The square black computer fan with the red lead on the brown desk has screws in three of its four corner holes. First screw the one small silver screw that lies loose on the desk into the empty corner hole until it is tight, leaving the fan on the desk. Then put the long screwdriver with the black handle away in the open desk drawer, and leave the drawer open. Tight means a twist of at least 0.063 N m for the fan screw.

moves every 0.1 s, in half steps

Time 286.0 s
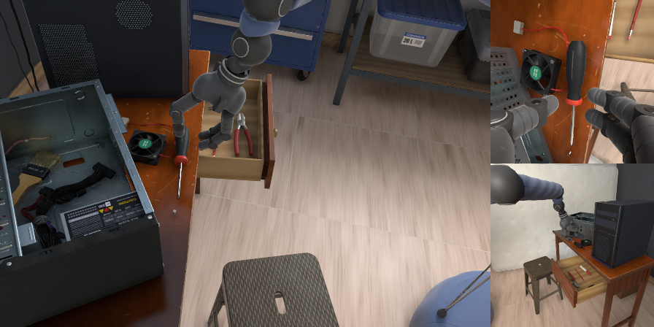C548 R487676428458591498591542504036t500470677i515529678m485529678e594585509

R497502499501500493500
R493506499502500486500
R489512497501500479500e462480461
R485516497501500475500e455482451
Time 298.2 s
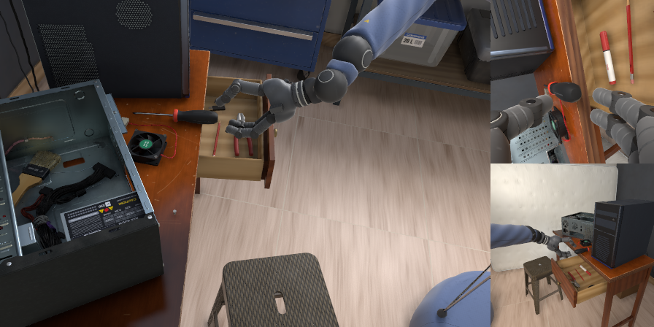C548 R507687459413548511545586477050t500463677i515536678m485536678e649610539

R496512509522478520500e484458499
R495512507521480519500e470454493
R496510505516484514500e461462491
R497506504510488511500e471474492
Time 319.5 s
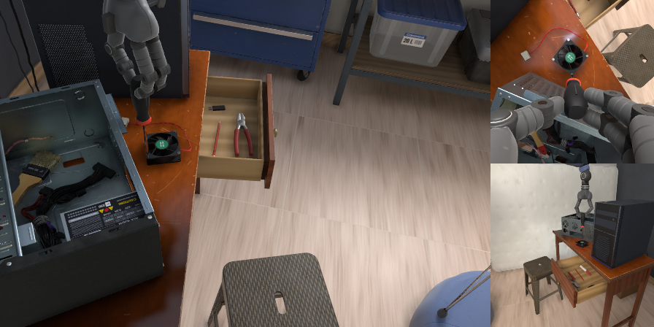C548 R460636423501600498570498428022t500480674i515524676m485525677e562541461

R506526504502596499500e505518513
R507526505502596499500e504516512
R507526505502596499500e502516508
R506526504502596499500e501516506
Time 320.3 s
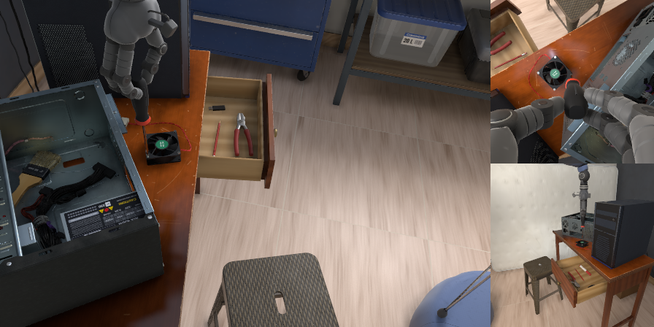C548 R461636423498600499440498420022t500480674i515524676m485525677e563542464

R507526501501596497500e494510492
R506526499502594499500e494508492
R507526501502594499500e494510492
R505526502501596497500e495510491
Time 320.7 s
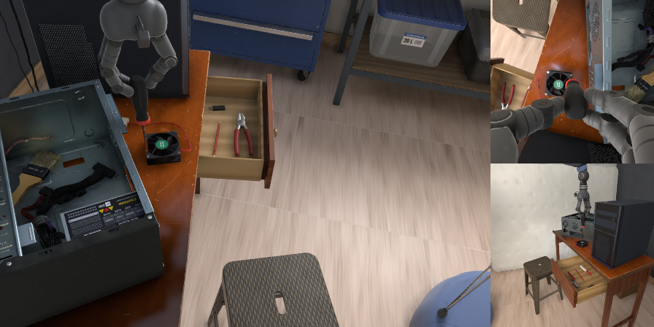C548 R462636422498600500405498469022t500480674i515524676m485525677e563541464

R504526500501596497500e495510489
R504526500501596497500e494508488
R504526500501594497500e494510488
R504526500501574497500e495512489
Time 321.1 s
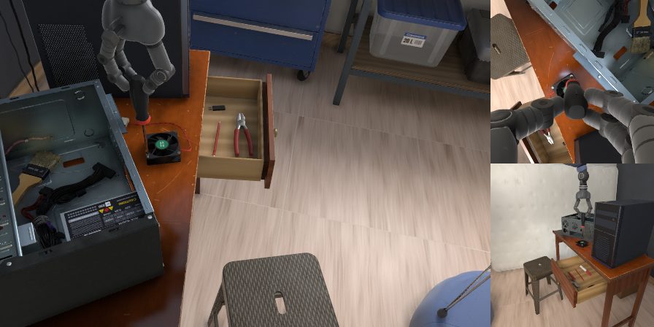C548 R462636422498600501408498539022t500480674i515524676m485525677e562540462

R504526503501538497500
hold
R505526504499502498500
hold
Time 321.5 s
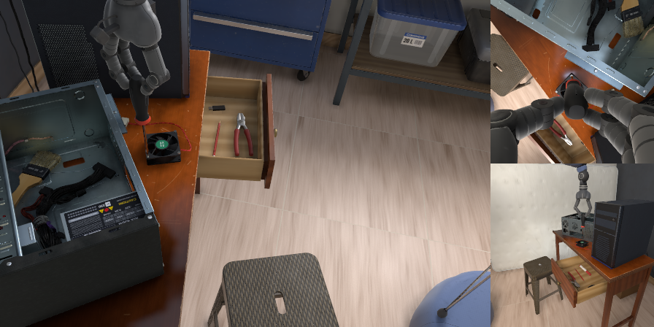C548 R462636422499600502420498560022t500480674i515524676m485525677e562540461

R506524504499496498500
R505520504499490498500
R505514504502486499500
R505506502502484499500
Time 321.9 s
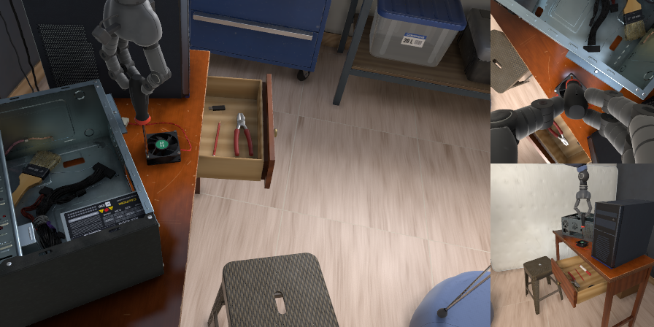C548 R462636422499600501417498556022t500480674i515524676m485525677e562540462

R507498501500488500500e499496498
R510492502
R510490502501476502500
R507490501501438502500e502490499
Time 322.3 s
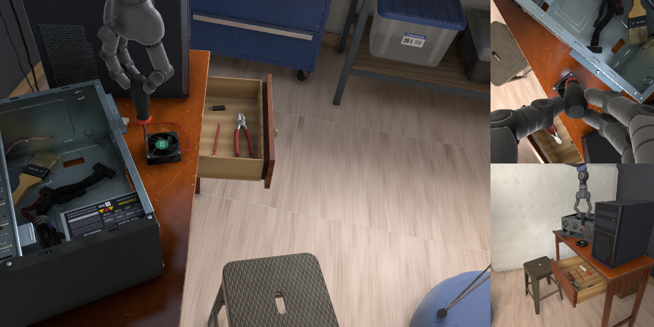C548 R462636422498600502411497545022t500480674i515524677m485525677e563539464

R506492499500412500500e502484495
R504494500500406500500
R504496503500404500500
R502496504500402500500
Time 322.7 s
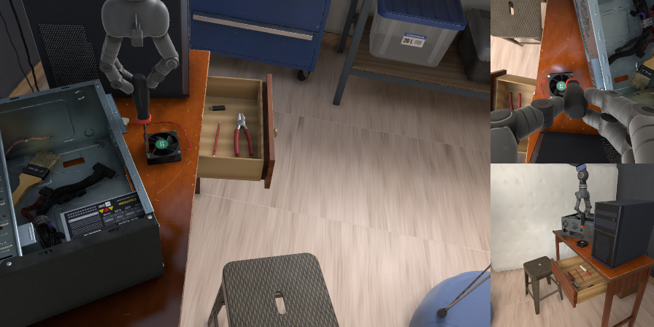C548 R463635423497600501402498478023t500480674i515524677m485525677e565535465

R501496502498402501500e498492492
R501496502498404501500
R503494501501404502500
R500496500501402502500e495490482
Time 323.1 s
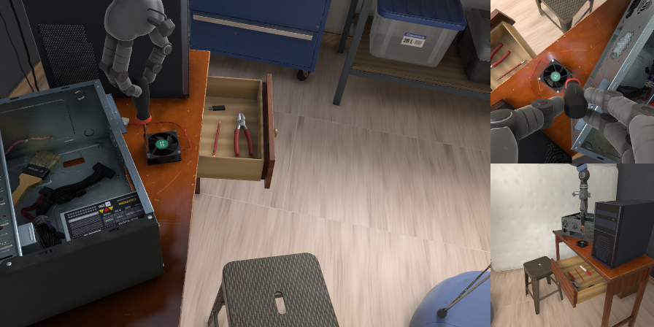C548 R462635423498600498443497418023t500480674i515524677m485525677e565533465

R501498502500404500500
R501496502500404500500e494486476
R500494500501404502500
R502494499501404502500
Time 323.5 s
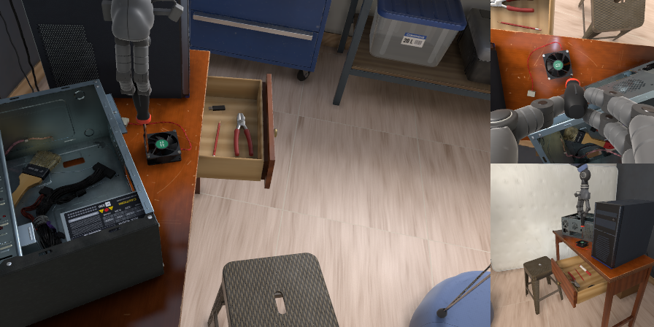C548 R461635423499600497503497400022t500480674i515524677m485525677e565529462

R501496497500406500500e490488467
R499496498500406500500
R501494497501408502500e487500471
R503496496501408502500
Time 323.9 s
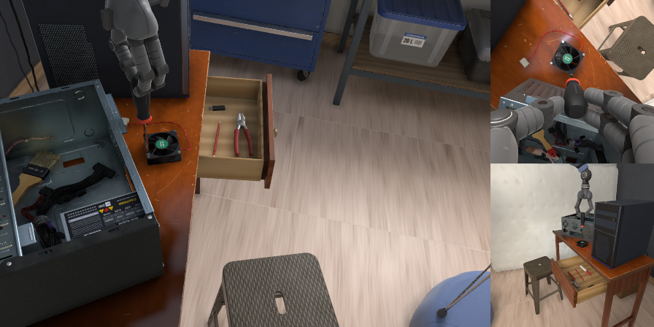C548 R461635423501600497567497426022t500480674i515524677m485525677e564525457

R503498496500406500500
R503496496500406500500
R504496498500408500500
R504496498498408501500
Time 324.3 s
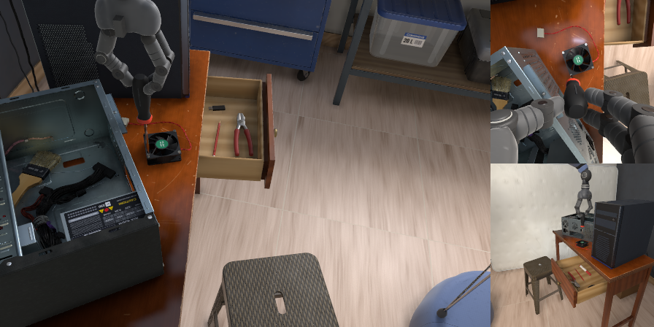C548 R461635423503600499599497487022t500480674i515524677m485525677e563524454

R503496496498406501500
R504496495501406502500
R504494495501404502500
R505494497500404500500
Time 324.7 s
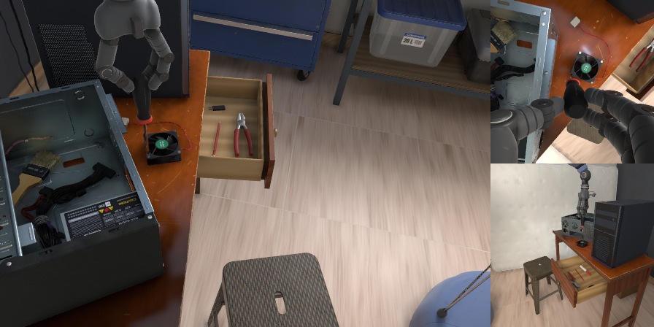C548 R461635422503600501578497562022t500480674i515524677m485525677e563524453

R506496499500404500500
R506496499500404500500
R506496499498402501500
R505496497498424501500
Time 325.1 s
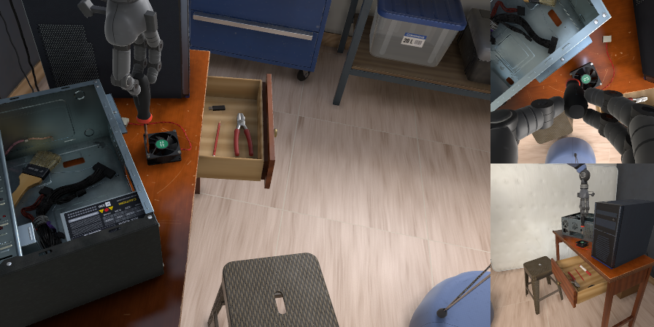C548 R461635422502600502517497599022t500480674i515524677m485525677e563524453

R506496499501464502500
hold
R503496501500500500500
hold
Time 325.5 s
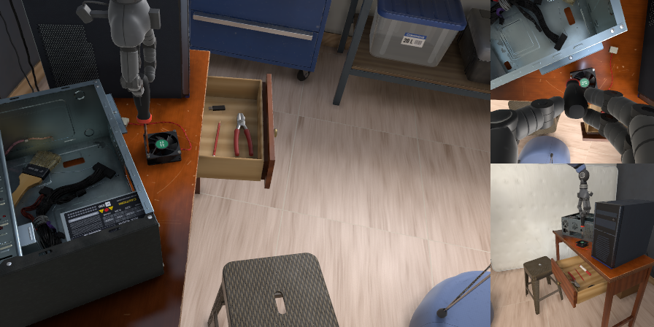C548 R462635422501600503501497600022t500480674i515524677m485525677e563523454

hold
R504496498e490522494
R505498497e489526497
R504502498e491524496
